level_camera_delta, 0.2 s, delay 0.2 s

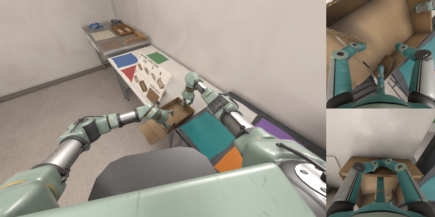R 179 660 553, -2 100 -5, 23 -5 -97, 2, tips 0 -5 145, 4 3 146, -15 8 145. L 32 640 401, 42 85 32, 68 -53 51, 75, tips 0 46 147, 40 -23 147, -38 -21 146. Base. Head -10 52. Camera 1501, 0 79 61, 100 0 0

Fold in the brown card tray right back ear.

R500510498500500499530t500524482i470481470m534481473 L449500463500500500502t500500500i501500500m497499500 B500500500
